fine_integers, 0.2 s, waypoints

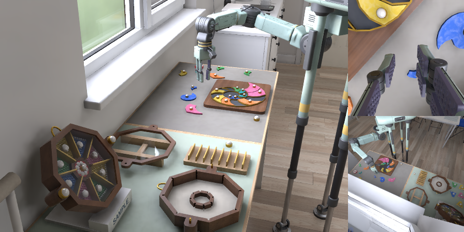R 429 475 80, -1 -1 -100, 2 100 -1, 30. Base. Camera -1047 1415 756, 79 -42 -45, -47 -88 0
42946,47539,7965,-332,-31363,143,2984,0,0,0

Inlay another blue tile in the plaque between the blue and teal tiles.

46933,49170,6565,-3614,-31210,39,2985,-4,6,0
